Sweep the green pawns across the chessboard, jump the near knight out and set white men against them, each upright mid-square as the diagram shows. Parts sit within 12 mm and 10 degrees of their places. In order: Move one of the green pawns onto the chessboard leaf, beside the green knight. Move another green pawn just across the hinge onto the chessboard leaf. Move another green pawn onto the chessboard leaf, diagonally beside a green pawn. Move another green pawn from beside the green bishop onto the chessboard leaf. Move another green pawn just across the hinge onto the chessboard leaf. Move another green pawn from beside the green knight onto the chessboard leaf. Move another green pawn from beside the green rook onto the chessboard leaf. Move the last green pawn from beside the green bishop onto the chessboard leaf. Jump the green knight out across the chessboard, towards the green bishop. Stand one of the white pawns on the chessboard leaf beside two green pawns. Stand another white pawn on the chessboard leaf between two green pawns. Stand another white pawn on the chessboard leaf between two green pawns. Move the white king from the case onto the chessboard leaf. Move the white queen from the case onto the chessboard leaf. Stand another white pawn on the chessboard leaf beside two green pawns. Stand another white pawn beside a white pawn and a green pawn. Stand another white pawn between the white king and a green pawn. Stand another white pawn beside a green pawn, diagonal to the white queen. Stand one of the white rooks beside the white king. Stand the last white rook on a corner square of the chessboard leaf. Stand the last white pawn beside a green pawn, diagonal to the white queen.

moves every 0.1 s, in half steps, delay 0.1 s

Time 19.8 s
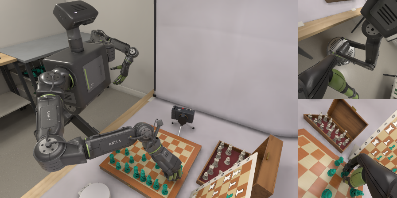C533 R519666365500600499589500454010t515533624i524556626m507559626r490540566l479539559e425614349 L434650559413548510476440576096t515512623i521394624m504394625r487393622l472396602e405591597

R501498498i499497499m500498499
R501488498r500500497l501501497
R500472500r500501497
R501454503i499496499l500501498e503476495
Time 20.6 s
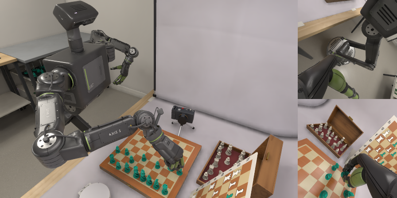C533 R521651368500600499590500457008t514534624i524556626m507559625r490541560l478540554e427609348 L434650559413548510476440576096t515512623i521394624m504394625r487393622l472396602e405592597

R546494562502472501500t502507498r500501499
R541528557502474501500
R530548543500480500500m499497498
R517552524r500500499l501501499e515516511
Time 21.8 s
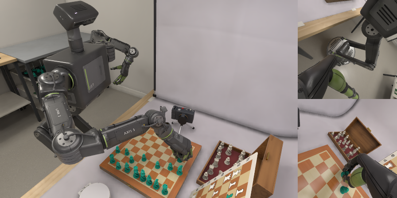C533 R531661382500600500598500478008t515534624i524555626m506559624r490542558l479541553e437613354 L434650559413548510476440576096t515512623i521394624m504394625r487393622l472396602e405592597

R500524500
R500518500
R501512498t501506499i499497499m500498500
R501506498t500502500i500499500m500499500
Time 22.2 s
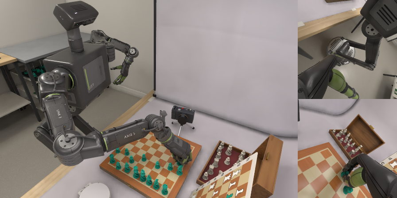C533 R531665382500600500598500478008t515534624i524556626m506559624r490542558l479541553e437615355 L434650559413548510476440576096t515512623i521394624m504394625r487393622l472396602e405592597

Rt500499500i500501500m500501500
Rt500497500i500503500m500503500
Rt500495500i500505500m500505500
Rt500493500i500511500m500508500r500500502l500498502
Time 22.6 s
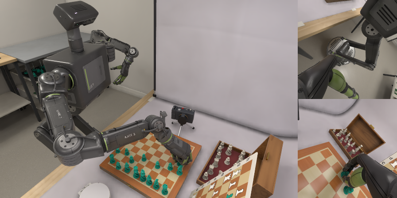C533 R531666382500600500598500478013t514532625i524558626m506561625r490542558l479541553e437615355 L434650559413548510476440576096t515512623i521394624m504394625r487393622l472396602e405592597

Rt500496499i500509499m500505500r500500504l500499504
Rt501498499i499505499
Rt501500500r499500503l500500502
Rl500500502
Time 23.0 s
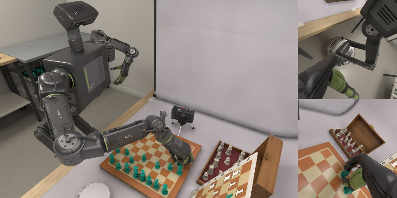C533 R531666382500600500598500478025t515527624i524567625m506567625r490542562l479540556e437615355 L434650559413548510476440576096t515512623i521394624m504394625r487393622l472396602e405592597

Rr500500502
Rm501500500l500500502
hold
Rr500499501
Rl501499501
R498496499r500499501
R498472499r500499501
R492446498500498500500
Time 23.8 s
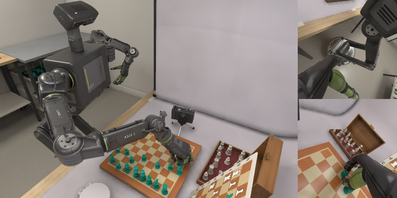C533 R531665382500600500598500478025t515527624i523567625m507567625r490541565l479539560e437615355 L434650559413548510476440576096t515512623i521394624m504394625r487393622l472396602e405592597

R461436493500494500500
R428442488500488500500
R408466485500486500500
R405490486500486500500
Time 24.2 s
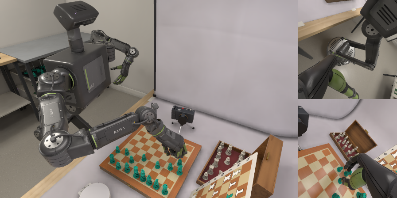C533 R521653381501600500599499484025t515527624i523567625m507567625r490540566l479539560e430610350 L434650559413548510476440576096t515512623i521394624m504394625r487393622l472396602e405592597

R427516490501488503500e429490477
R454528494501492503500
R481524498
hold
